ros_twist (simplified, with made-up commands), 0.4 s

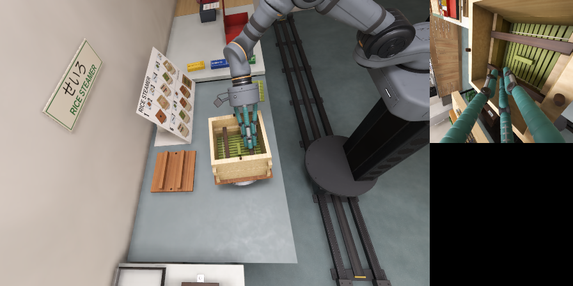R 598 225 203, -8 68 -73, 84 -34 -41, 17. Base. Camera 615 580 813, 15 -51 -85, -99 -3 -16

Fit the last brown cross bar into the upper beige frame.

twist: {linear: {x: 0.000, y: 0.000, z: 0.000}, angular: {x: -0.01, y: 0.01, z: 0.01}}
gripper: {position: 0.027}
cmd_vel: {linear: {x: 0.000, y: 0.000}, angular: {z: 0.000}}
